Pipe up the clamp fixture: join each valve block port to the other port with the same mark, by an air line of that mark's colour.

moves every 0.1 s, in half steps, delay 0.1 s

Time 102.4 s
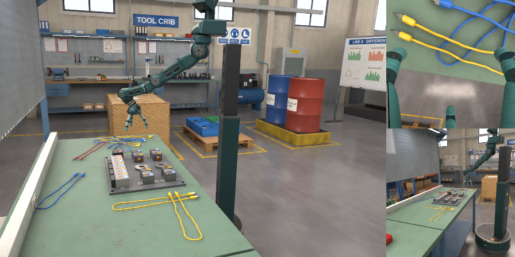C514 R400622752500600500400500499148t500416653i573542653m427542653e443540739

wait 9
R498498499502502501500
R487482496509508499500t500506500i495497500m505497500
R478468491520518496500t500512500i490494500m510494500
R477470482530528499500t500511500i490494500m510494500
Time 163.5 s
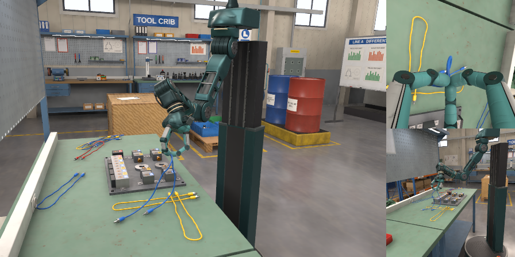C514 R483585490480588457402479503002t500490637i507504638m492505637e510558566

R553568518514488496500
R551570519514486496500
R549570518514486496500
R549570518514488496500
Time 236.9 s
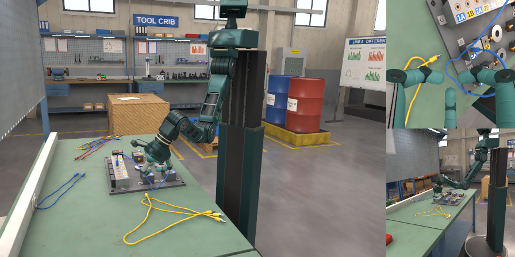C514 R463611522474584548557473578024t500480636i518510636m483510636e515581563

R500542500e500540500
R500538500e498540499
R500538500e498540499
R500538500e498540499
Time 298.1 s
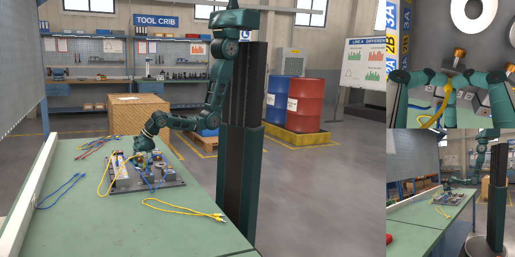C514 R448626567500600500600500510008t500486635i508505633m488507635e522574600

hold
hold
R500500500500500500500
hold
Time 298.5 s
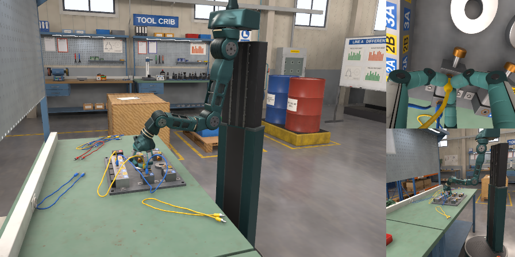C514 R448626567500600500600500510008t500486635i508505633m488507635e522574600

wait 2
Rt500512491i486492488m516491486
Rt500503498i496498497m505497497
Rt500499500i501500500m499500500
Rt500498500i501501500
Rt500498500i502501500m498501500
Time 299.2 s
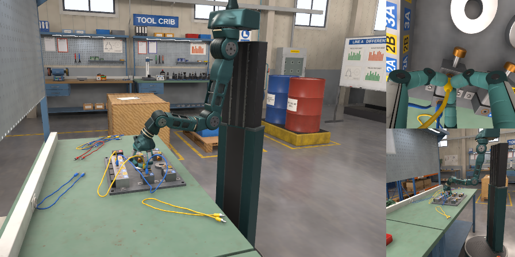C514 R448626567500600500600500510009t500485635i508505634m488507636e522574601

Rt500497500i502501500m498501500
Rt500494500i507504501m495503500
Rt500496501i507504502
hold
Ri503502502m499501501
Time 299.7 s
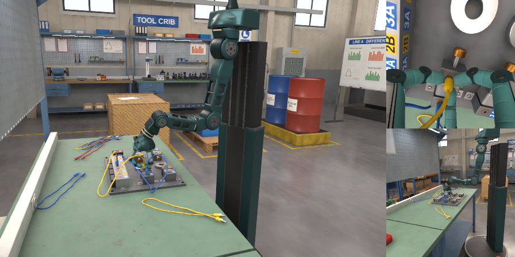C514 R448626567500600500600500510021t500480636i514508635m483510636e522574601

R500494500i502501501
R501474498
R499450497502502501500
R499426497502504501500
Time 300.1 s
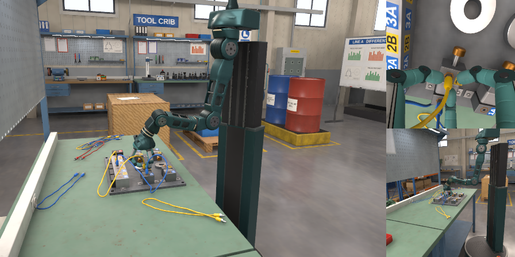C514 R448623567500600500600500510024t500479636i517510636m482510637e522574600

R500410500500506500500
R499404502500508500500
R497410501501510498500
R498430499501508498500
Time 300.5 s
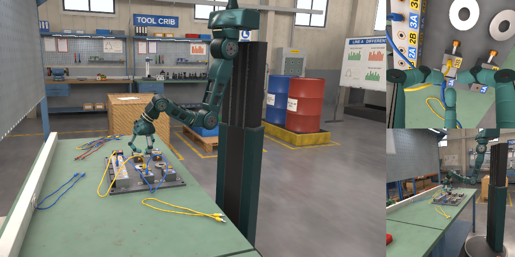C514 R448605567499600500600501505024t500479636i517510636m482510637e518573598

R498452499500506500500
R500478500
R500494500
hold
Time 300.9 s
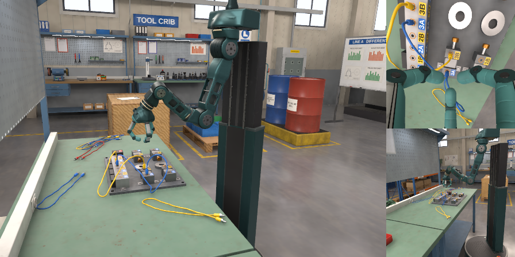C514 R447594566500600500600500500024t500479636i517510636m482510637e513572595

hold
hold
B500500497
B500500491
B500500485
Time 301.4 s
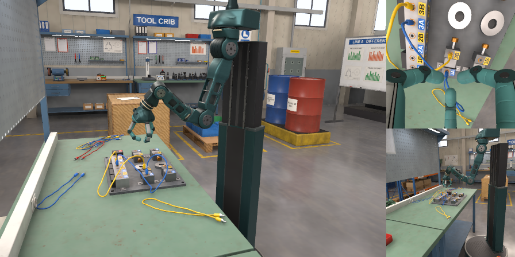C514 R447594567500600500600500500024t500479636i517510636m482510637e513572595

B500500480
R499500502 B500500475
B500500470
B500500465
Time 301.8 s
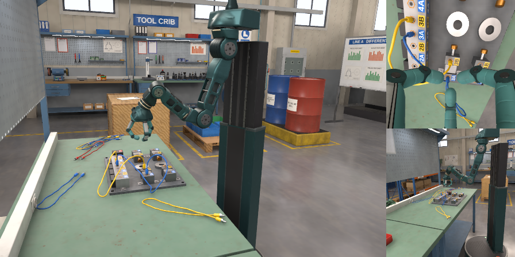C514 R444594573500600500600500495024t500479636i517510636m482510637e512572597

B500500461
R499500502 B500500456
B500500452
B500500447
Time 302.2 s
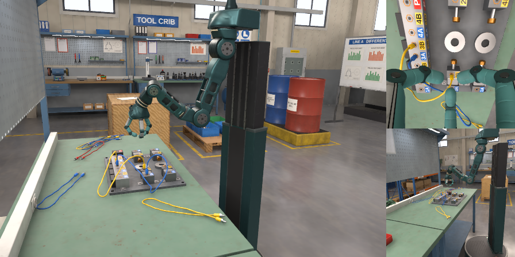C514 R439594586500600500599500483024t500479636i517510636m482510637e509572602

B500500443
B500500440
B500500436
B500500433
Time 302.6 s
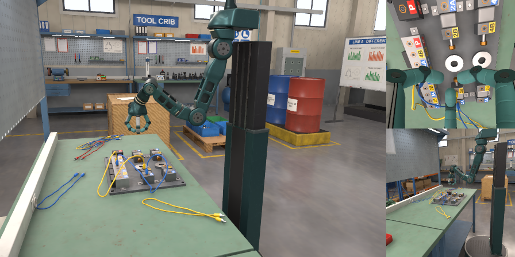C514 R434594606500600500594500466024t500479636i517510636m482510637e505572609

B500500429
B500500426
B500500423
B500500422
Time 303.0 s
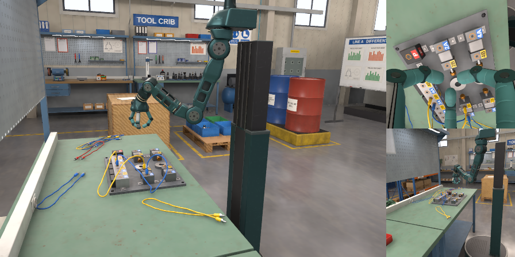C514 R433594631500600500585500447024t500479636i517510636m482510637e503572619

B500500419
R502500501 B500500418
B500500417
B500500416
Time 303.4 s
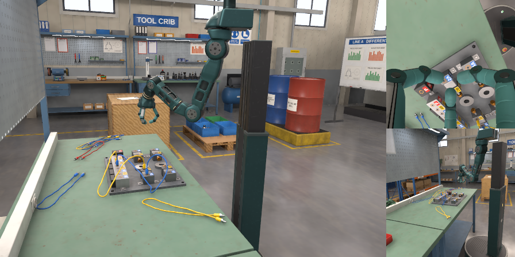C514 R438594659500600500569500428024t500479636i517510636m482510637e504572631

R500500500 B500500414
B500500414
B500500414
B500500415
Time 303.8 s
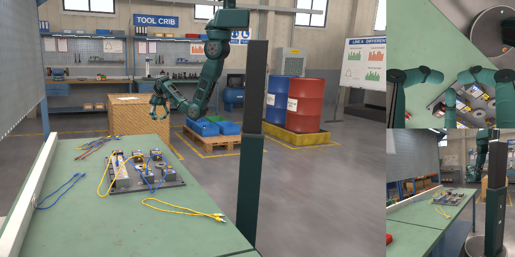C514 R451594687500600500548500412024t500479636i517510636m482510637e507572642

B500500415
B500500417
B500500418
B500500420
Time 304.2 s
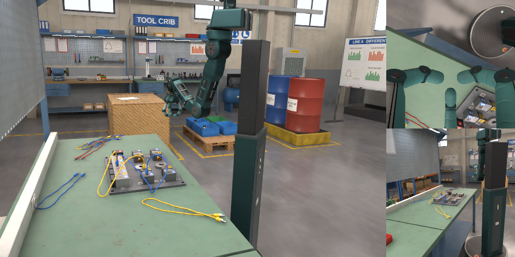C514 R471594710500600500524500403024t500479636i517510636m482510637e513572653

B500500422
B500500424
B500500426
B500500429
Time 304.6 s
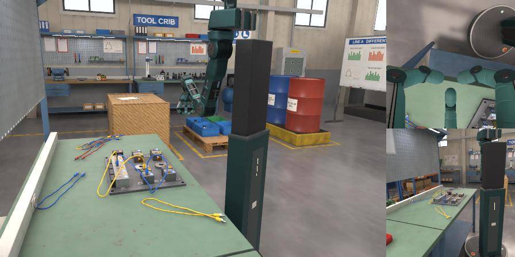C514 R494594727500600500500500400024t500479636i517510636m482510637e521572661

B500500433
B500500436
B500500439
B500500444
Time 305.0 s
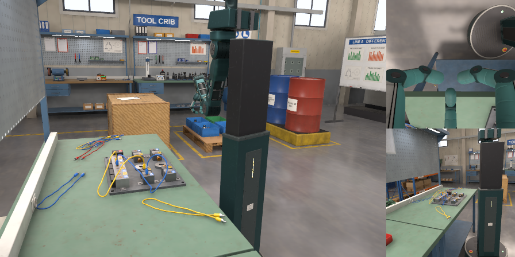C514 R516594736500600500479500402024t500479636i517510636m482510637e529572666

B500500448
B500500452
R498500499 B500500457
B500500462
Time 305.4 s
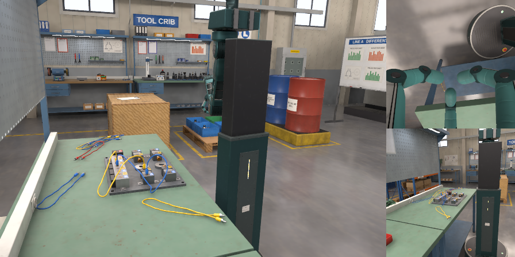C514 R535594740500600500463500407024t500479636i517510636m482510637e537572668

B500500467
B500500471
B500500476
B500500481
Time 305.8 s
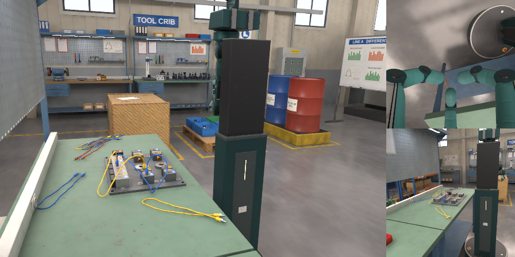C514 R547594741500600500454500411024t500479636i517510636m482510637e541572670

B500500487
R497500501 B500500492
hold
hold
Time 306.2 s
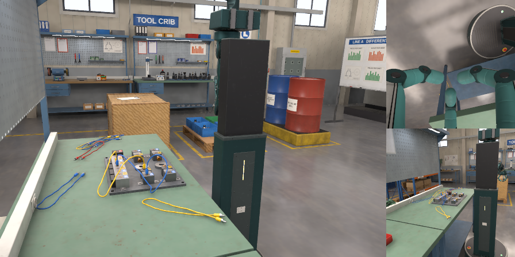C514 R552594741500600500450500413024t500479636i517510636m482510637e543572670

hold
B503500500
B511500500
B523500501
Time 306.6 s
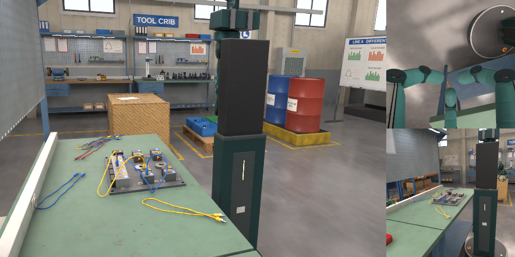C514 R552594741500600500450500413024t500479636i517510636m482510637e543572670

B534500502
B544500502
B552500502
B559500503
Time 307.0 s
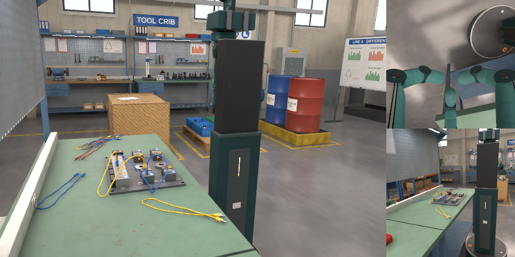C514 R547594754500600501450501413024t500479636i517510636m482510637e538572683

B563500503
B564500503
B564500503
B563500503
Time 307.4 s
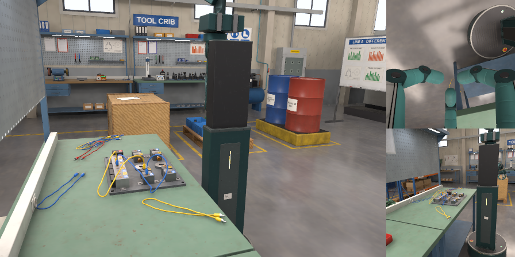C514 R537594780500600500451500413024t500479636i517510636m482510637e529572709

B559500503
B553500502
B545500502
B537500502
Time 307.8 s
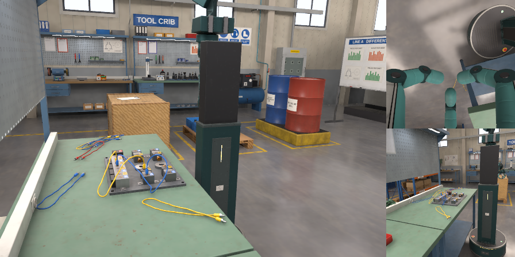C514 R527594805500600500451500413024t500479636i517510636m482510637e520572733

B527500501
B515500500
B504500501
B500500505
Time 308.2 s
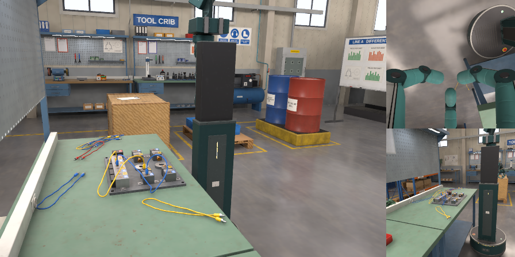C514 R522594817500600500452500412024t500479636i517510636m482510637e515572745

B499500511
B500500518
B500500526
R496502505 B500500533
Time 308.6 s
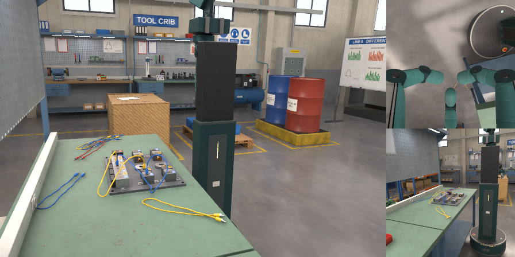C514 R519594816500600500454500411024t500479636i517510636m482510637e514572745

B500500538
B500500544
R499498496 B500500550
B500500556
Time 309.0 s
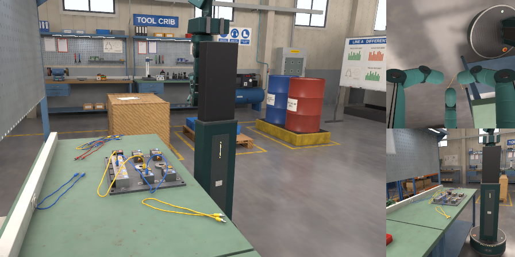C514 R505594815500600500465500406024t500479636i517510636m482510637e508572743

B500500560
B500500565
B500500569
B500500573
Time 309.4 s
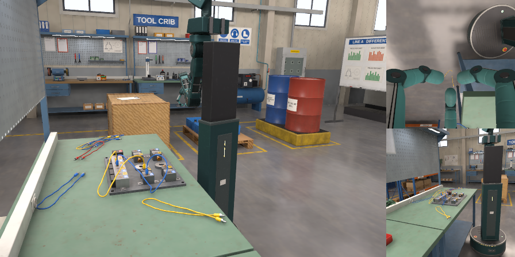C514 R484594810500600500483500402024t500479636i517510636m482510637e500572740

B500500576
B500500579
B500500580
B500500582
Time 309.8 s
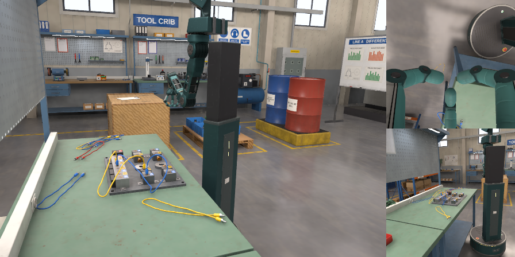C514 R460594798500600500506500400024t500479636i517510636m482510637e492572734

B500500583
B500500584
B500500584
B500500583
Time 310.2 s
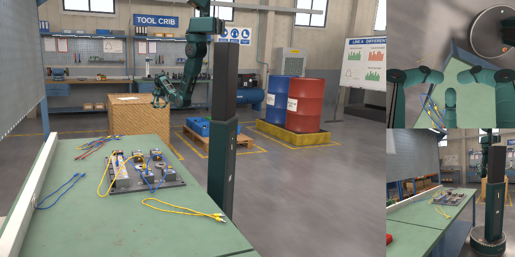C514 R437594779500600500531500405024t500479636i517510636m482510637e484572725

B500500582
R500500500 B500500580
B500500578
B500500574
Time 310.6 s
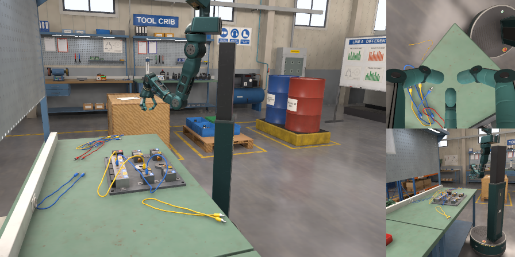C514 R420594755500600500553500416024t500479636i517510636m482510637e479572714

B500500571
B500500566
B500500563
B500500557
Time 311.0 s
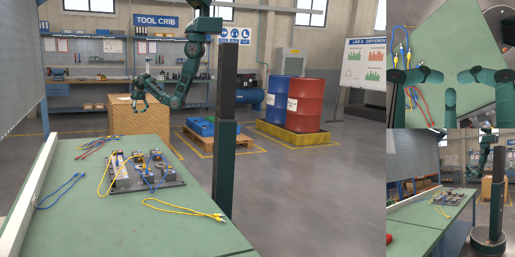C514 R410594731500600500571500429024t500479636i517510636m482510637e476572704

B500500552
B500500546
B500500541
R499500502 B500500534
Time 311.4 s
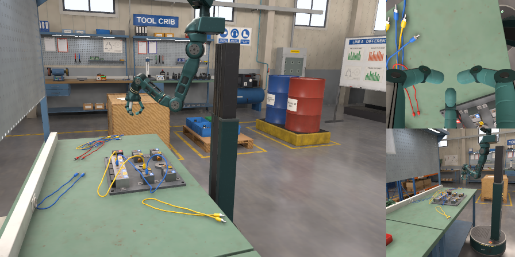C514 R406594712500600500581500442024t500479636i517510636m482510637e476572697

B500500527
B500500521
B500500515
R501500503 B500500508
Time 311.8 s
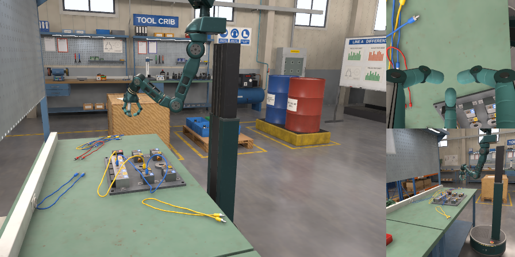C514 R405594702500600500586500449024t500479636i517510636m482510637e476572692

hold
hold
hold
R474504496500508500500t500501500m501500500
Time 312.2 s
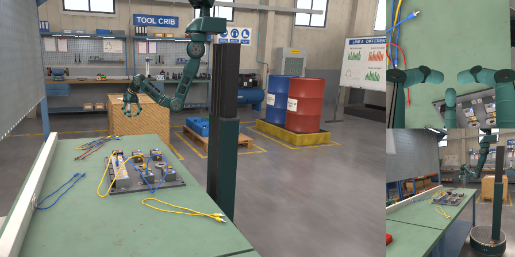C514 R405594701500600500587500450024t500479636i517510636m482510637e477572692

R446508491501516498500t500506497i493496496m507496496
R420512486501524498500t500502500i498499500m502499500
R404514483500528500500t500504498i495497497m505497497
R399514481500530500500t500509495i488493492m512493492
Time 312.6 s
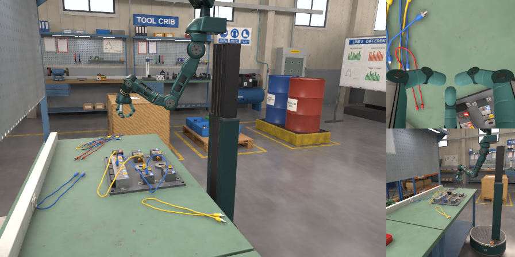C514 R392596698501600500579499439017t500483635i514508635m486508635e467568691

R401514482500530500500t500500501i499499500m501499500
R404514483500528500500t500504498i494497497m506496497
R408514484501526503500t500495504i507504506m494504505
R423510485501522504500
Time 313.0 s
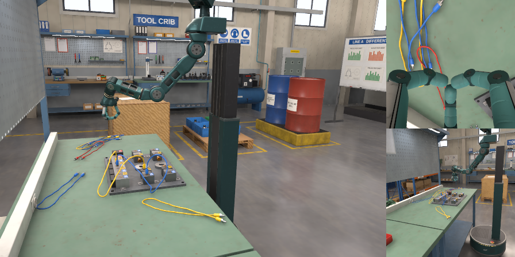C514 R371599694502600500564499423004t500487633i508505632m492505632e448555687

R441508489499518504500
R466504495499510502500t500499501
R490502499501504503500
R500500500
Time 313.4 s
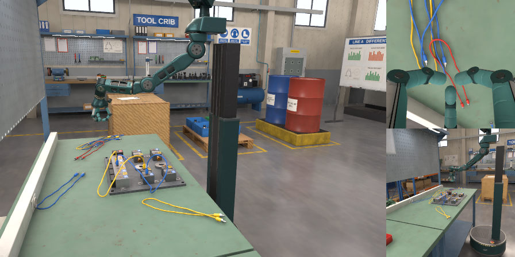C514 R360601692501600500555499416016t500484637i514508637m486508636e435541685

hold
hold
R500506500
R500518500e500518500
